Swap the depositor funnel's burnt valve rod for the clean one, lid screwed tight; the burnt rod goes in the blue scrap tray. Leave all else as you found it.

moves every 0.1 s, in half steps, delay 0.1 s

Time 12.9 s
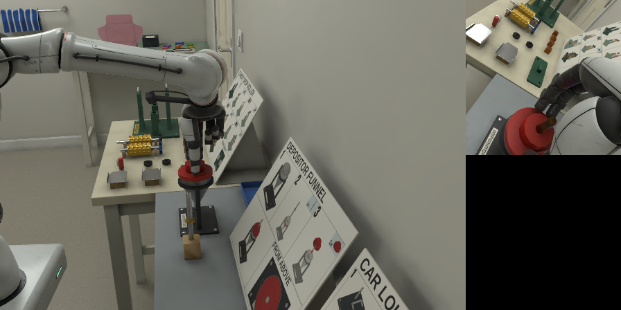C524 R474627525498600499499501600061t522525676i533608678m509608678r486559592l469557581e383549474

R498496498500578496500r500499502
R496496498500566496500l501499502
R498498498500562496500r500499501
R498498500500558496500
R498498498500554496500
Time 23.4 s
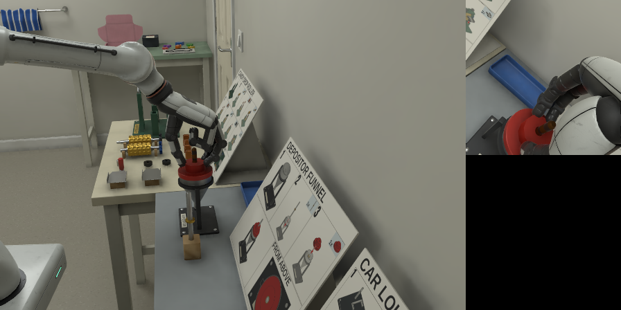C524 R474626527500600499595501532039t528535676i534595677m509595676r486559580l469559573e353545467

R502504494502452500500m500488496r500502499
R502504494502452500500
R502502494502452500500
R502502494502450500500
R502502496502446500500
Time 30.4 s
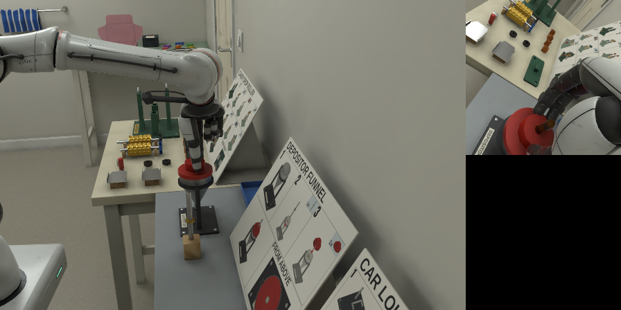C524 R474626526502600500484500599040t518536676i533598677m509597677r486560579l469559572e380548473

R494496498498426504500
R494494498498444504500
R494494498498470504500
hold
hold
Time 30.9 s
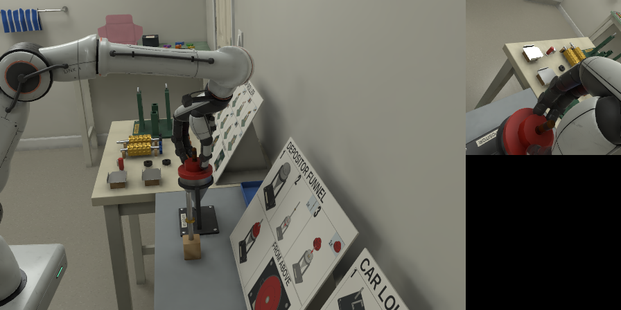C524 R474627526501600500436500577040t518535676i533597677m508596677r486561580l469559572e398556479

R496498496t507531491i498483495m500488495
R496500494500506502500t503514497i499493498m500494498
R496500494500526502500t500499500i500501500m500500501
R496500494500550500500m500501500
R498500494498572500500t502499500i500502500m500502500
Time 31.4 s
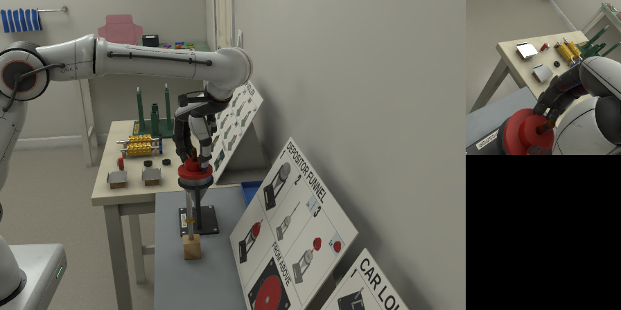C524 R474627526499600500447500585042t516534676i534598677m508597677r486561580l469559572e397555478

R498498496500586500500t502498500i500502500m500502499
R498496496500590498500t501497500i500504500m500503500
R498496496500588496500t503491500i500508500m500509500r500499502l500500504
R500498498500582496500t504500501i500497501m501502501r500496514l501496512
R498498498502572496500t503501501i500496501m501501501
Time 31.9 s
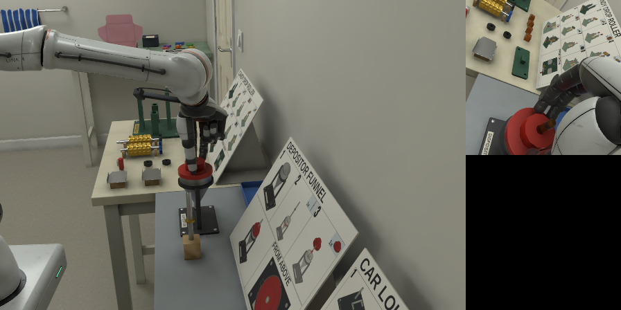C524 R474627526498600499523501597056t519527676i534605678m508604677r486560581l469559574e375547472

R498496498502552496500t502502500i500494500m501501500l501498508
R500496500500526496500t501515498i499496499m500493499r500500501l500500501
R502498500500516496500t500502500i500497500m500498500r500500501l500500501
R502500498500526498500t500498500i501500500m500496500
R500500498500540498500t500498500m500496501
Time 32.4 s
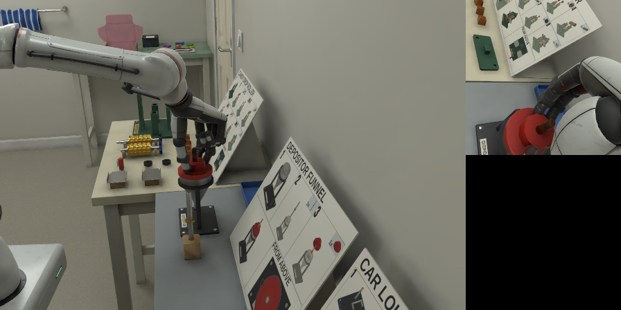C524 R474626526499600500556500583046t521532677i534598678m509600677r486557593l469555584e362545470

R500500498498548498500
R500498496498550498500i499500500m500495500
R500498496498550498500t501513498i498493499m500495498r500500498l501501498
R500498496498546498500t502527494i498486497m499489495r500500496l501501496
Rt503537489i498481495m499485493r500500496
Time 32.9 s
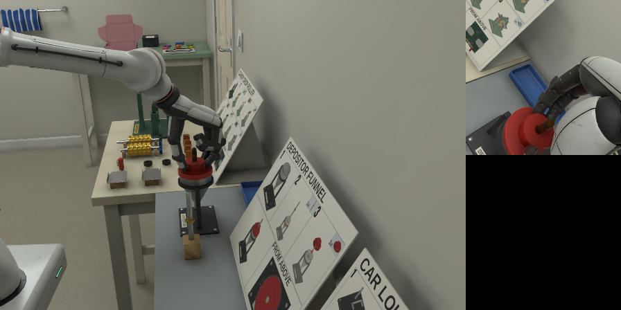C524 R475626526499600500586501551042t521533676i534597678m509596678r486557593l470556584e354545468

R498496500500486498500t504534490r500500496l501501496
R500496500500460498500t505535490i497480495m500485495r500500496l501501496
R500496500500450500500r500500496
R498496500502448500500r500501496l500501497
R498496502504446500500t504533490m500486495r500501496l500501497
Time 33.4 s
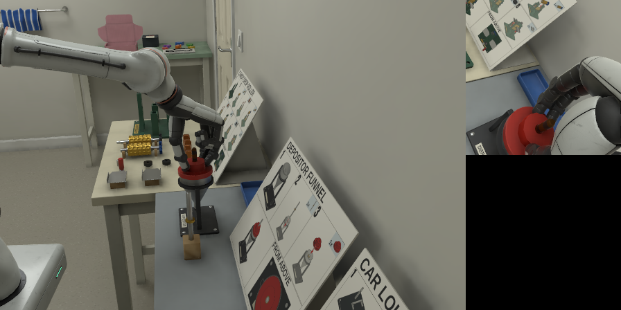C524 R475627526500600499573501569039t521535676i534597678m509594677r486557586l470557578e356545469

R496496502502446500500t504530492i498482495m500488496r500501496l500501497
R496496500502442500500t504525494i498485496m500490497r499501496l500501497
R496496500502434500500t504523494i498486496m500491496l500501497
R494496500502428502500t504521495i498487497m500492497r499502498
R496500498500424502500t504520496i498488497l500501499
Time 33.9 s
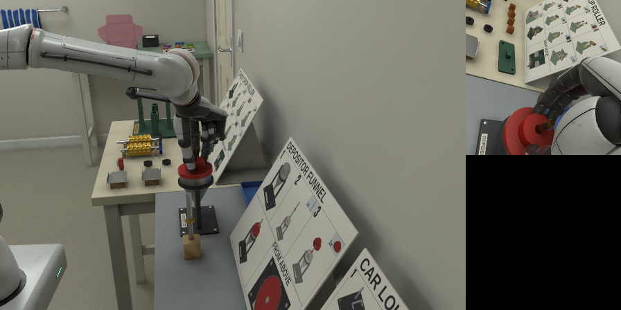C524 R474626526501600500523500597039t521535676i534597678m509594677r486558581l469559573e369546471

R498500498500416502500t504521495i498487497r500502499
R496500498500412502500r500502499
R496498496500418504500
R496496496498428504500
R496498498496456504500t504523494i498486496
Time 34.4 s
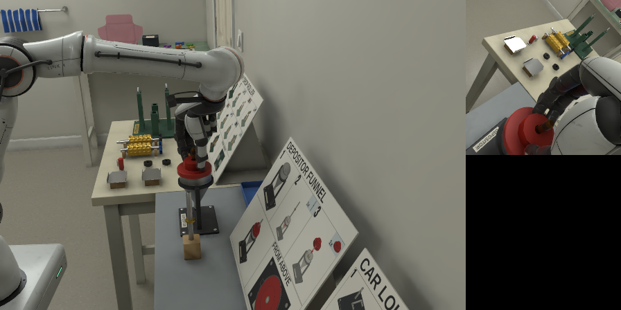C524 R474626526502600501454500589040t521534676i534597678m509594677r486561580l469560572e392553476

R496500498496484504500
hold
R496500496498500502500t504525493i498486496m500491497
Rt505526493i498485496
Rt505527493m500490497
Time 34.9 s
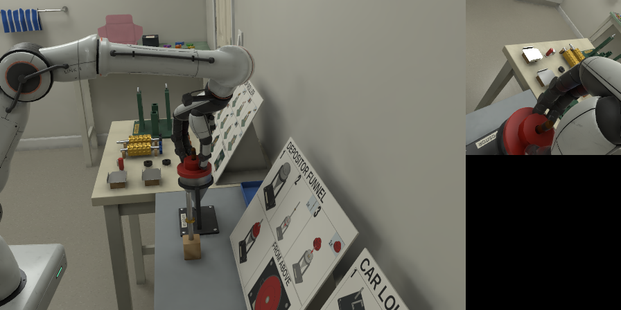C524 R474626526500600501437500577039t520534676i534596678m509594677r486561579l469560572e398556479

R498494496t505528493i498484496
R498488496
R498468496
R498446496t505527493i497485496m500491497
R498428500500502500500t505526493
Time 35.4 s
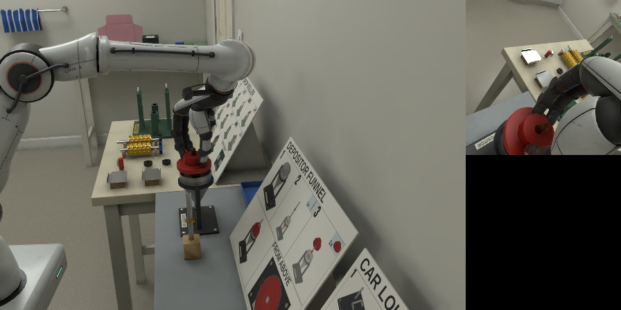C524 R474623526500600500437500577039t521535676i534596678m509594677r486561579l469560572e398556479

R497420506500506500500t505525494m500492497
R494426523498518500500
R489442539498530500500
R484468553500542500500
R483496562500552500500
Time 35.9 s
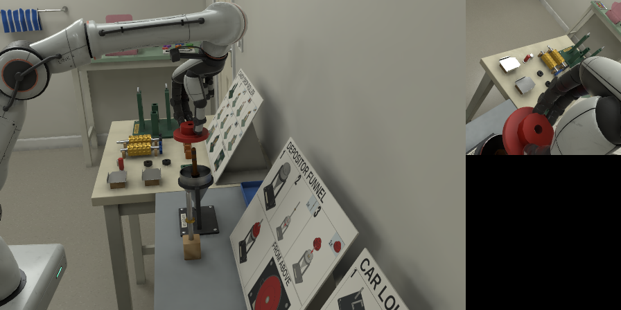C524 R473603533500600500451500587039t522534676i533597678m509594677r486561579l469560572e396555479

R483524562500558500500
R485546557502560498500t502526494
R484564553504560496500
R482578552504560496500
R484594545502558496500t503525494i498485496
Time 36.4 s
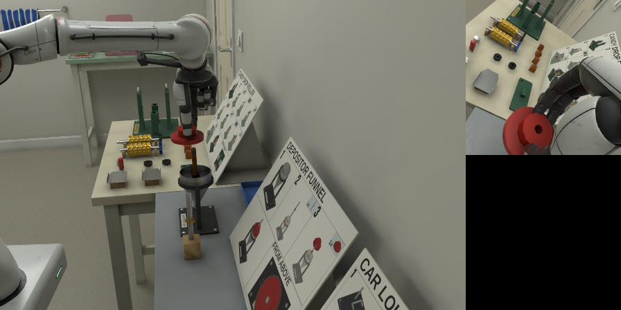C524 R469614549498600499503501600039t522535677i533597678m509594677r486561579l469560572e380549478

R485608541502560496500t503523494m500493498
R487616533502556496500t502522494i498486496
R488620523502550494500m500494498
R491614515502540494500
R493604507502530496500m500493498
